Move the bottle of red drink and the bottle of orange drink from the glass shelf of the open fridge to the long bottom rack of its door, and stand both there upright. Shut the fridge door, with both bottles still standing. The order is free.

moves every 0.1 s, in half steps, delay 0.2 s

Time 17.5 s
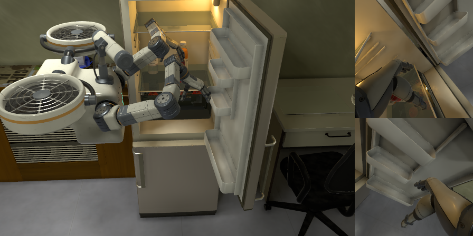C535 R522702578500600500600500504096t515488623i521606624m504606625r487607622l472604602e490668510 L493696674500600500400500495096t515512623i521394624m504394625r487393622l472396602e479652612

hold
R500504500 L500504500
R500516500e500516500 L500516500e500516500
R500534500e500534500 L500534500e500534500
R500548500e500546500 L500548500e500546500
R500554500e501548498 L500554500e502548501
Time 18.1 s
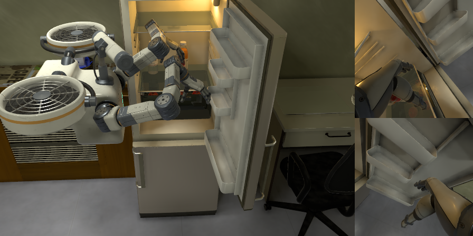C535 R522705578500600500600500504096t515488623i521606624m504606625r487607622l472604602e491669510 L493699674500600500400500495096t515512623i521394624m504394625r487393622l472396602e479653612

R500550500e501548498 L500552500e502546501
R500542500e500542500 L500542500e500542500
R500540500e500540500 L500540500e500542500
R500542500e500542500 L500540500e500542500
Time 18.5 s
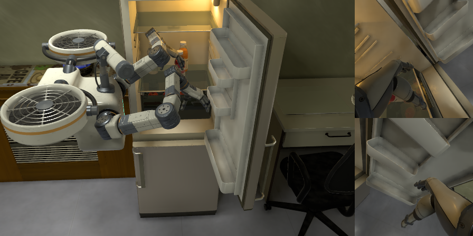C535 R522716578500600501600500504096t515488623i521606624m504606625r487607622l472604602e491680510 L493710674500600500400500495096t515512623i521394624m504394625r487393622l472396602e480663612

R500542500e500542500 L500542500e500542500
R500534500e499538502 L500534500e498540499
R500520500e499528502 L500520500e496530500
hold
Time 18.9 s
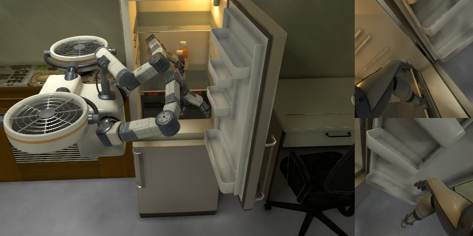C535 R522725578500600500600500504096t515488623i521606624m504606625r487607622l472604602e491689510 L493719674500600500400500495096t515512623i521394624m504394625r487393622l472396602e480672612

hold
hold
hold
hold
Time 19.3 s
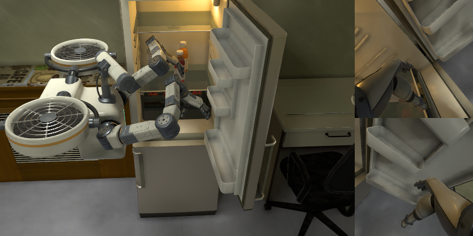C535 R522726578500600501600500504096t515488623i521606624m504606625r487607622l472604602e490692510 L493720674500600500400500495096t515512623i521394624m504394625r487393622l472396602e479676612

E504492
E516470
E529445
E535432
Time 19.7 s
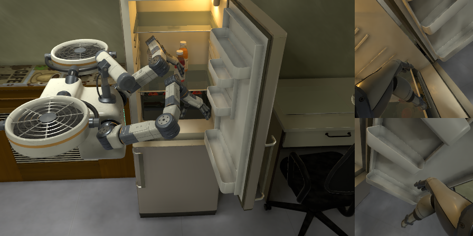C535 R522726578500600500600500504096t515488623i521606624m504606625r487607622l472604602e490692510 L493720674500600500400500495096t515512623i521394624m504394625r487393622l472396602e479676612

E530442
hold
hold
hold
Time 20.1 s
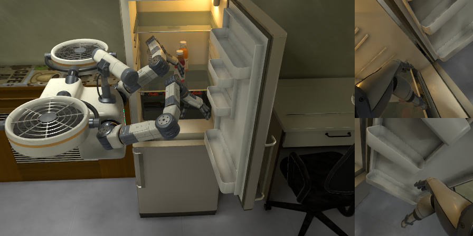C535 R522726578500600500600500504096t515488623i521606624m504606625r487607622l472604602e490692510 L493720674500600500400500495096t515512623i521394624m504394625r487393622l472396602e479676612

hold
hold
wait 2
R491498480508504499500 L500500500503504503500
R485494456518508500500 L502502501509508508500e512518495
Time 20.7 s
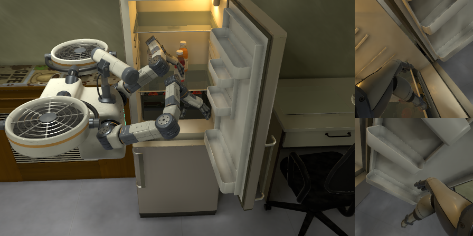C535 R522726578500600500600500504096t515488623i521606624m504606625r487607622l472604602e490692510 L493720674500600500400500495096t515512623i521394624m504394625r487393622l472396602e479676612

R489488423530512502500 L503502500517512511500e526540490
R500484396538514501500 L504504498523518516500e531552487
R520482376544516500500 L504502498524520518500e530558486
R540480364545518499500 L506504499527520517500e527562489
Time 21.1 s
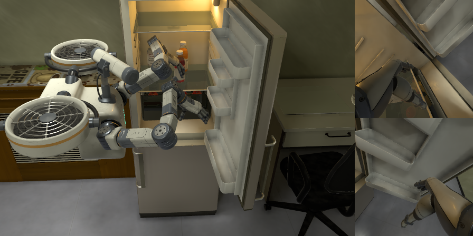C535 R519724567501599517600499497096t515488623i521606624m504606625r487607622l472604602e488695497 L493721675494599509400494502096t515512623i521394624m504394625r487393622l472396602e482680611

R556480364542518496500 L504504501527520517500e525562492
R563480371541518495500 L503504500524520518500e521562497
R571482371539518494500 L502506501524520518500e518564497
R575482372536516494500 L503506500524520518500e514564502
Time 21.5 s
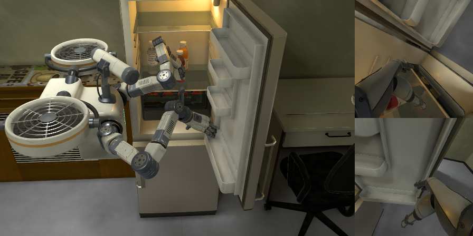C535 R528719539508588547599500484096t515488623i521606624m504606625r487607622l472604602e470707470 L493721676484594530403479514096t515512623i521394624m504394625r487393622l472396602e488693609

R578482381536516491500 L504506501524520518500e512566502
R585482386537518489500 L503506503526520519500e508568509
R595480395541518488500 L502506501526520519500e506566508
R601480413543518486500 L502506501524520518500e502560501
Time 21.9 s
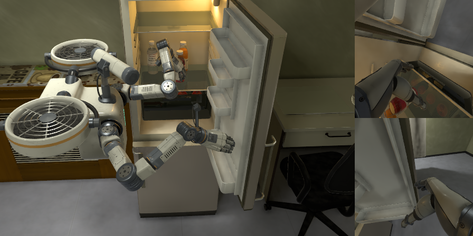C535 R545715513520570568596500472096t515488623i521606624m504606625r487607622l472604602e458713461 L494722676478584550410462523096t515512623i521394624m504394625r487393622l472396602e491707608

R609480437542520483500 L500506503524520518500
R612482466541520482500 L500508503524520518500e497550495
R609482497538518482500 L502506501526520516500e494554498
R598484519533516486500 L500506503524518518500e492554504
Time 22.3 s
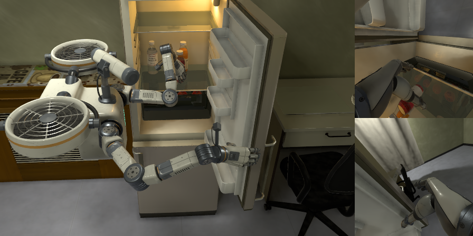C535 R568709495537543583591500460096t515488623i521606624m504606625r487607622l472604602e464716464 L494722677476569569420446527096t515512623i521394624m504394625r487393622l472396602e491719609

R576488527525512489500 L500506503524518518500e489554507
R554490526516510490500 L499508504524520518500
R527494520509506495500 L499506502520516514500e489540504
R509498510 L500502500512510507500
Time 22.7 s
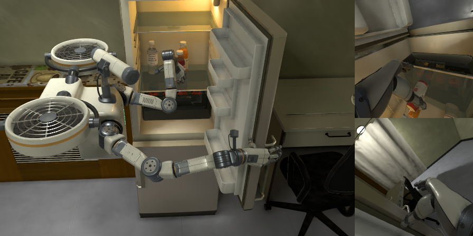C535 R587705497548520585587500450096t515488623i521606624m504606625r487607622l472604602e478718476 L494723678480551584432431526096t515512623i521394624m504394625r487393622l472396602e490731609

R502500504500500500500 L500500500505504504500
R500500503 L500500500
hold
hold
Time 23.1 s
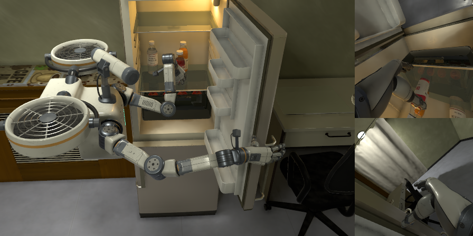C535 R589705499550517585586500449096t515488623i521606624m504606625r487607622l472604602e480718479 L495723679483543589438425524096t515512623i521394624m504394625r487393622l472396602e488737610

hold
L499500502502500501500
L499498502
L496496505503502503500
L495492506505502507500
L494490508506502508500
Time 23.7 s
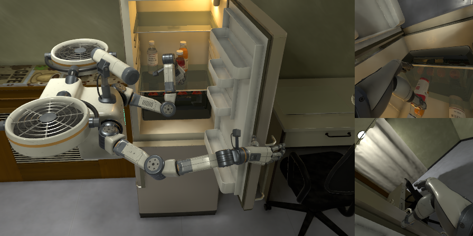C535 R589705499550518585586500449096t515488623i521606624m504606625r487607622l472604602e480718479 L494723679483542589439425524096t515512623i521394624m504394625r487393622l472396602e488737610

L492488509508504509500
L490486512508504512500
L487484513510504513500
L486482514513506516500
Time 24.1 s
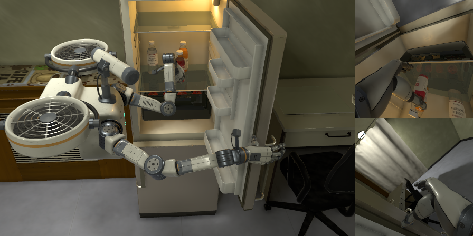C535 R589705499550518585586500449096t515488623i521606624m504606625r487607622l472604602e480718479 L493720681482536591444420521096t515512623i521394624m504394625r487393622l472396602e488737611

L484480516513508519500
L483478517513508521500
L482474519514508524500
L483474517514508524500
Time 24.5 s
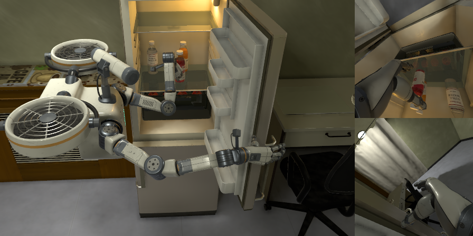C535 R589705499550518585586500449096t515488623i521606624m504606625r487607622l472604602e480718479 L490715684483526595456412516096t515512623i521394624m504394625r487393622l472396602e488738614

L483472517514508527500
L483472517513510529500e496504530
L482470519513510531500
L483472520513512531500
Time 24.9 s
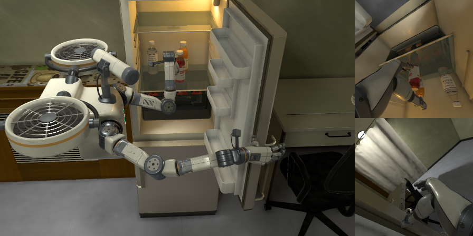C535 R589705499550518585586500449096t515488623i521606624m504606625r487607622l472604602e480718479 L486709688485513598475404509096t515512623i521394624m504394625r487393622l472396602e488738619

L485472518513514534500
L485472518512516536500
L486474520511516537500e490504534
L489476519508518538500
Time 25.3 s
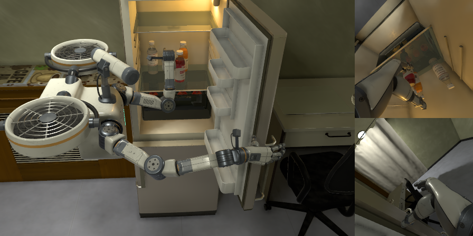C535 R589705499550518585586500449096t515488623i521606624m504606625r487607622l472604602e480718479 L483702692493500600501400500096t515512623i521394624m504394625r487393622l472396602e487739625

L491478521505520541500
L493478520507522542500
L495480522507524542500e489506529
L496482523505526544500e486506533
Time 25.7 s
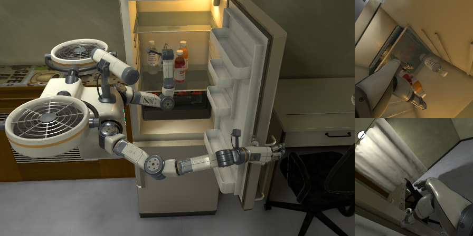C535 R589705499550518585586500449096t515488623i521606624m504606625r487607622l472604602e480718479 L481697697508495600529405493096t515512623i521394624m504394625r487393622l472396602e485739631

L498484522504526545500e487506528
L499486520504528545500e486506530
L500488518506530546500
L500488518506530549500
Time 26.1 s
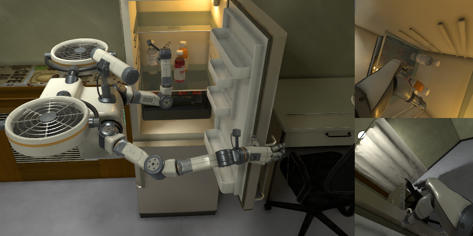C535 R589705499550518585586500449096t515488623i521606624m504606625r487607622l472604602e480718479 L481693701528497596556419481096t515512623i521394624m504394625r487393622l472396602e483740637

L500488518506530552500
L500488516508530553500
L498488514509530555500
L498488512511530556500
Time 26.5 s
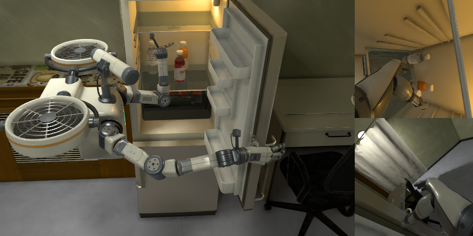C535 R589705499550518585586500449096t515488623i521606624m504606625r487607622l472604602e480718479 L482691705549508587576446463096t515512623i521394624m504394625r487393622l472396602e479741644

L498488509511528559500
L495486506514528561500
L492486506516526562500e478500526
L491484505519524565500e480500525
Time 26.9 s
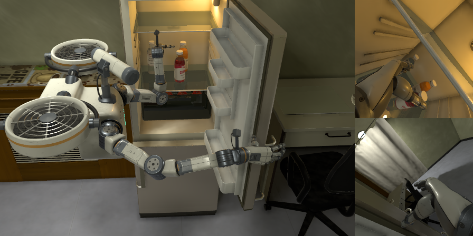C535 R589705499550518585586500449096t515488623i521606624m504606625r487607622l472604602e480718479 L482689707559525576580485442096t515512623i521394624m504394625r487393622l472396602e475742650

L492480501522524570500e474500531
L490478497527520574500e465498536
L489470491535516583500
L497460482547512591500e437496554
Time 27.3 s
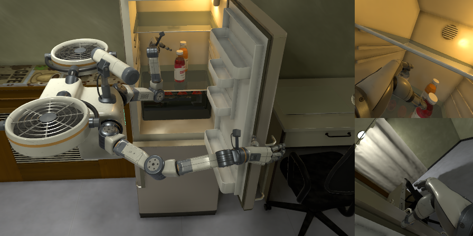C535 R589705499550518585586500449096t515488623i521606624m504606625r487607622l472604602e480718479 L480686707555544571564532430096t515512623i521394624m504394625r487393622l472396602e470741657

L517458470553506586500e423492558
L542468459552504569500e421484554
L498500499500500500500
L494498501
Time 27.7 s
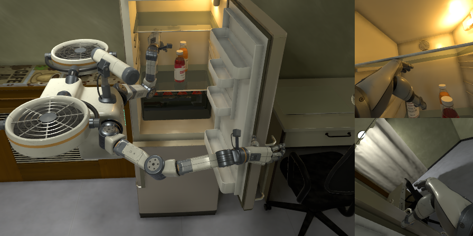C535 R590705499550518585586500449096t515488623i521606624m504606625r487607622l472604602e480718479 L481680704534547582528578444096t515512623i521394624m503395626r487393622l472396602e458741667

hold
L496496499499500502500m501498499
hold
hold
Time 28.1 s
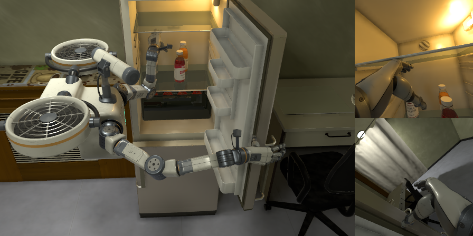C535 R590705499550518585586500449096t515488623i521606624m504606625r487607622l472604602e480718479 L480680704534546582529578444096t515512623i521394624m504395626r487393622l472396602e457742667

Lm501497499
L497500500
L500506500m501496499e512508489
L503512500e517514483
L507516501496500499500m500499500e515516482
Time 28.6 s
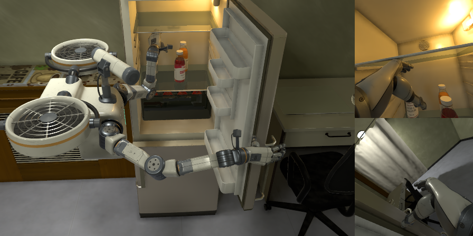C535 R589705499550518585586500449096t515488623i521606624m504606625r487607622l472604602e480718479 L481680704534546582529578444096t515512623i521394624m504394625r487393622l472396602e457742667

L509518502494500498500m500502501
L507520504494500495500
L509530502492500488500
L510540503488500483500t500496501i500505501m500506500r500505500l500503502
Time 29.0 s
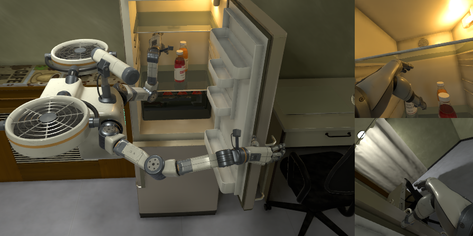C535 R589705499550518585586500449096t515488623i521606624m504606625r487607622l472604602e480718479 L482684704535548581530576442096t515512623i521394624m504393625r487393622l472396602e460745663

L509544505485498480500e515532463
L509546505484498479500t500493501i500507501m500505500r500505500l500503502e525534451
L509548505485498474500t500496501i500503500m499500500r500505500l500504502e520532451
L507546504485496472500t500493501i500503500m500502500e508530462
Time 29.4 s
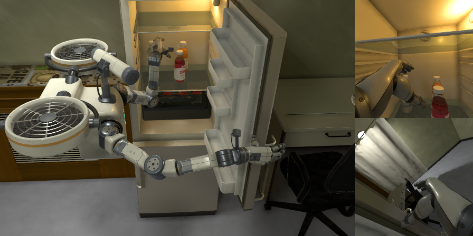C535 R589705499550518585586500449096t515488623i521606624m504606625r487607622l472604602e480718479 L484692705541550576539566436094t515508624i521399625m504399625r488398622l472398604e461751658

L506542505486496473500t500499500i500501500m500503500
L506542505486496473500t500495501i500502501m500502500
L505544504487494471500t500502499i500499500
L505542504490494471500t500496500i500503500m500501500
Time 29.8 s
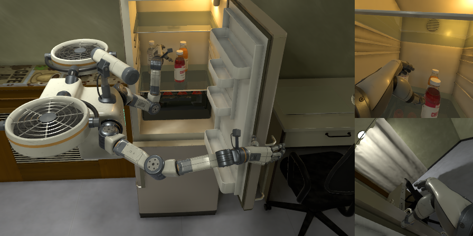C535 R589705499550518585586500449096t515488623i521606624m504606625r487607622l472604602e480718479 L486702706550549572553549430085t515503625i521403626m504401625r488402622l472402605e464758649

L506542502490494471500t500492501i500505500m500503500
L505540504490492471500t500502500i500499500m500501500
L505540504492492470500
L505542504492490470500
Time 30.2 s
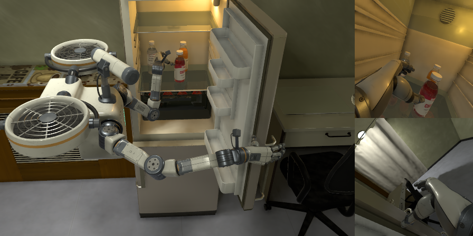C535 R589705499550518585586500449096t515488623i521606624m504606625r487607622l472604602e480718479 L488711706557542570564530430077t515497626i521407626m504403625r488402622l472402606e463764641

L504542501493490468500e485522472
L504540501494490469500e481522476
L503532503496490476500e483516483
L503524503497492482500e488510490
